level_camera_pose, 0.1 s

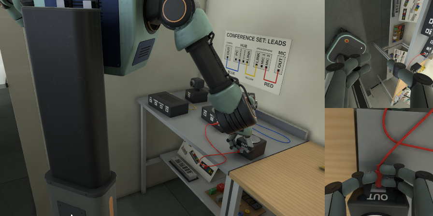R 352 577 899, 3 100 -7, -59 8 80, 4, tips 0 -11 128, 12 9 130, -12 10 129. L -389 430 1190, 58 81 -8, 79 -52 33, 30, tips 0 24 146, 12 -23 147, -12 -23 147. Base. Camera 608, 1 39 92, 100 -3 0
R588644475503600493441508580004t500500500i500500500m500500500 L403608547558581492579448533030t500500500i500500500m500500500 B500500500

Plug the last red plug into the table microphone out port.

R589644475520593470445536575000t500512492i500489493m500489495 L403608548557581492579448533030
